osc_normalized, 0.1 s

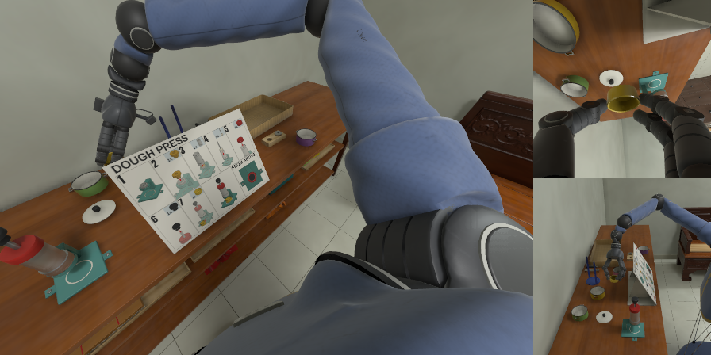R 713 134 1017, -9 61 -79, -99 1 12, 45, tips 0 -34 177, 15 36 179, -15 30 178. Base. Camera 125 -46 1353, 58 -36 -73, -52 -85 0

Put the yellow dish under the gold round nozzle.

[-0.070, 0.105, 0.073, 0.002, -0.005, -0.075, 0.60, 0.000, 0.000, 0.000, 0.000, 0.000, 0.000, 0.000, 0.000, 0.000, 0.000, 0.000, 0.000]
